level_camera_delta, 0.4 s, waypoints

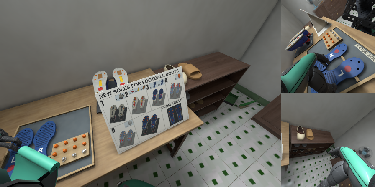R 463 4 208, 0 100 0, 34 0 94, 96, tips 15 -12 123, 21 106 124, 4 106 125, -13 107 122, -28 104 102. L -590 475 156, -2 100 -1, -93 -2 -37, 64, tips 15 -7 124, 24 -86 125, 7 -87 125, -10 -40 66, -21 -39 59. Base. Head 20 39. Camera 555, -3 70 71, 100 4 0

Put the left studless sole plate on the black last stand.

R500500501 L499553502501501498501t500500500i500500500m500500500r500500500l499500500 B500500500
